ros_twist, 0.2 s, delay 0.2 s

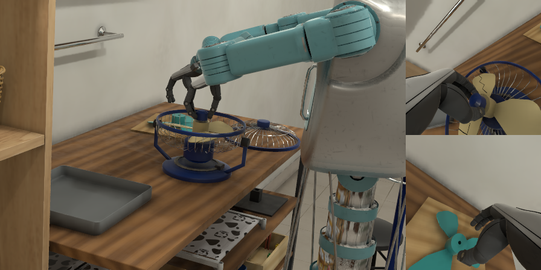R 644 -447 98, 0 0 -100, 94 -35 0, 60, tips 15 9 124, 21 84 126, 4 84 125. L 446 -62 171, -1 0 -100, -96 -29 1, 26, tips 15 -26 124, 21 -68 125, 4 -67 125. Base. Camera -67 1688 642, 27 -92 -28, -95 -30 9

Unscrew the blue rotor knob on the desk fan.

right_twist: {linear: {x: 0.000, y: 0.000, z: 0.000}, angular: {x: 0.00, y: 0.00, z: 0.00}}
right_gripper: {position: 0.060}
right_thumb: {thumb_x: 0.000, thumb_y: 0.000, thumb_z: 0.000}
right_index: {index_x: 0.000, index_y: 0.000, index_z: 0.000}
right_middle: {middle_x: 0.000, middle_y: 0.000, middle_z: 0.000}
left_twist: {linear: {x: 0.004, y: 0.002, z: 0.000}, angular: {x: 0.00, y: -0.01, z: 0.24}}
left_gripper: {position: 0.011}
left_thumb: {thumb_x: 0.000, thumb_y: 0.000, thumb_z: 0.000}
left_index: {index_x: 0.000, index_y: 0.000, index_z: 0.000}
left_middle: {middle_x: 0.000, middle_y: 0.000, middle_z: 0.000}
cmd_vel: {linear: {x: 0.000, y: 0.000}, angular: {z: 0.00}}
